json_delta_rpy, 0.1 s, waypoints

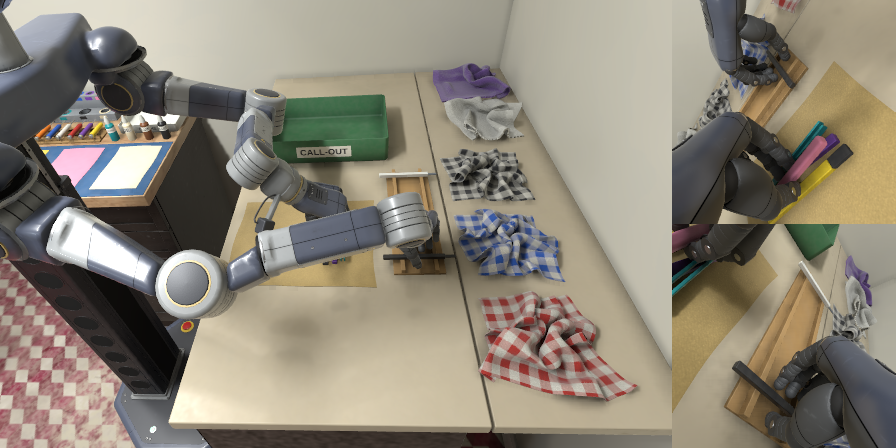R 696 -96 25, 27 0 -96, 1 100 0, 23, tips 15 28 124, 21 66 126, 4 66 125, -12 67 122, -28 69 109. L 528 -34 31, 2 27 -96, -100 6 0, 6, tips 16 -35 124, 22 -56 126, 4 -56 125, -13 -50 121, -27 -52 109. Base. Camera 602 -637 641, -7 71 -70, 100 4 -7

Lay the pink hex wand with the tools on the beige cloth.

{"right": {"position": {"x": 0.0, "y": -0.1, "z": 0.1}, "rotation": {"roll": 0.1, "pitch": -0.1, "yaw": 0.0}, "grip": 0.15, "thumb": {"thumb_x": 0.0, "thumb_y": 3.9, "thumb_z": 0.0}, "index": {"index_x": 0.0, "index_y": -5.9, "index_z": -1.0}, "middle": {"middle_x": 0.0, "middle_y": -3.9, "middle_z": 0.0}, "ring": {"ring_x": 0.0, "ring_y": -5.0, "ring_z": 0.0}, "little": {"little_x": 0.0, "little_y": -5.0, "little_z": 0.0}}, "left": {"position": {"x": -0.2, "y": -0.5, "z": 0.4}, "rotation": {"roll": 0.2, "pitch": 0.0, "yaw": 0.1}, "grip": 0.06, "thumb": {"thumb_x": 0.0, "thumb_y": 1.1, "thumb_z": 0.0}, "index": {"index_x": 0.0, "index_y": -0.5, "index_z": 0.0}, "middle": {"middle_x": 0.0, "middle_y": -0.5, "middle_z": 0.0}, "ring": {"ring_x": 0.0, "ring_y": -0.5, "ring_z": 0.0}, "little": {"little_x": 0.0, "little_y": -1.0, "little_z": 0.0}}, "base": {"forward": 0.0, "left": 0.2, "turn_left": 0.0}}
